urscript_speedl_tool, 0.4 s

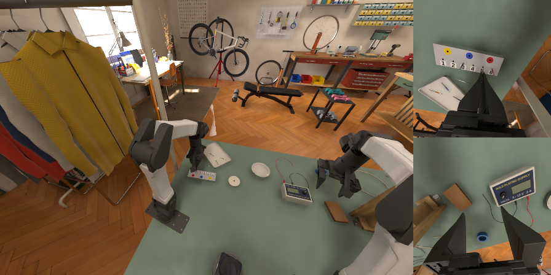R 506 537 292, 0 100 3, -88 -2 47, 75. L -57 597 452, 3 100 3, -98 2 19, 2. Camera 655, 0 65 76, 100 0 0

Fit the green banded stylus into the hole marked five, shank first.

speedl(in_tool([0.000, 0.000, 0.000, 0.00, 0.00, 0.00]), a=5) # right
rq_move(0) # right
speedl(in_tool([0.003, 0.001, 0.013, -0.02, 0.06, 0.01]), a=5) # left
rq_move(255) # left
